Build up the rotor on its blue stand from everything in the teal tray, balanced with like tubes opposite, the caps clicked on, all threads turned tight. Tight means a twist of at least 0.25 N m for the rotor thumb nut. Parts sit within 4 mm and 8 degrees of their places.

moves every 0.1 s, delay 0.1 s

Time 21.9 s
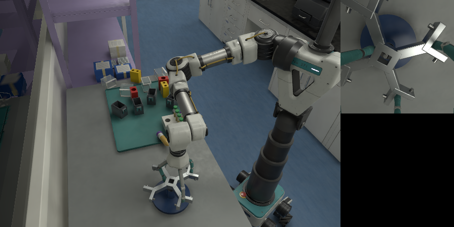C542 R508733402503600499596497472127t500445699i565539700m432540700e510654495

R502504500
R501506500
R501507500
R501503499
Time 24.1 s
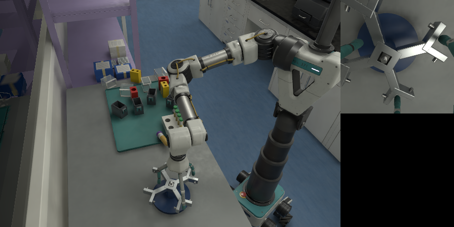C542 R508739402502600499596497472169t500417699i583548699m418548699e511657494

Ri496497500m504498500
Ri496498500m504498500
Ri497498500m504498500
Ri497498500m503498500
R501492500i497498500m503498500
R501478501i497499500
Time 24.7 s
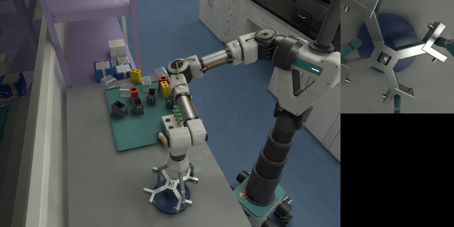C542 R508739403502600499596497472157t500417699i575543700m426543700e511657494

R501465508t500507501i496498500m503498500e494483511
R502459523500499500500t500512501i493496500m507496500e492479525
R502465540500498500500t500513500i490494500m510494500
R502478554t500511500i490494500m510494500
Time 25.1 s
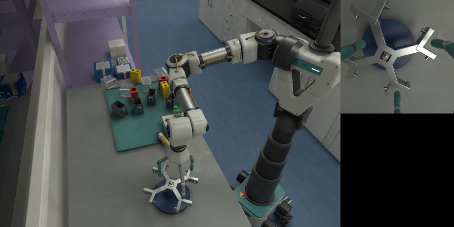C542 R508728407502600499596498472141t500426700i568539700m432540700e509652498

R502491562501497500500t500511500i490494500m510494500
R502498564t500512500i490494500m510494500
R502499565501497500500t500511500i490494500m510494500
R502499565t500511500i490494500m510494500
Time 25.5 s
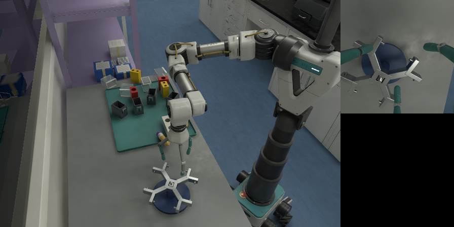C542 R508725428502600499597498475111t500441700i555532699m445532700e508648518

R502499565500497500500t500512500i490494500m510494500
R502500565t500512500i490494500m510494500
R501500565501497500500t500512500i490494500m510494500
R501499565501497500500t500512500i490494500m510494500
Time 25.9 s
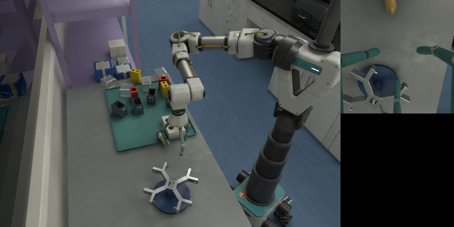C542 R508725451501600498598498478082t500456700i542524699m457524700e513645540

R502499564t500505500i490494500m510494500
R502499564501498500500t500505500i496498500m509495500
R502499565501498500500t500508498i491495498m509495498
R501499565501497500500t500502500i498499500m501500500
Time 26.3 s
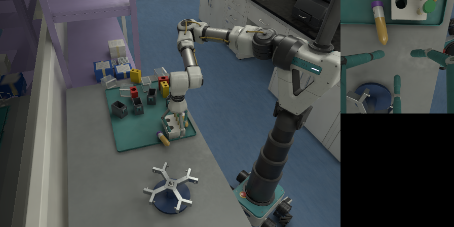C542 R508725473501600499598499481059t500465700i533519700m469517700e522638561

R502499565500497500500t500505499i493496499m507496499
R502499565500497501500t500497501i500500501m499501501
R502499565e546473541
R502499565501498501500
